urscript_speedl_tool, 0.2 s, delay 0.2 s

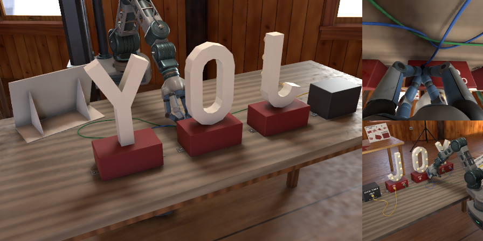R 0 542 1015, 28 77 -57, 87 -45 -18, 1, tips 0 -16 154, 15 0 154, 0 5 156, -10 0 157. Base. Camera 599, -1 47 88, 100 3 0

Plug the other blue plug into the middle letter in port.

speedl(in_tool([-0.009, 0.010, 0.007, 0.00, 0.00, 0.00]), a=5)
rq_move(255)
set_thumb([0.000, 0.000, 0.000])
set_index([0.000, 0.000, 0.000])
set_middle([0.000, 0.000, 0.000])
set_ring([0.000, 0.000, 0.000])
set_base([0.000, 0.000, 0.00])
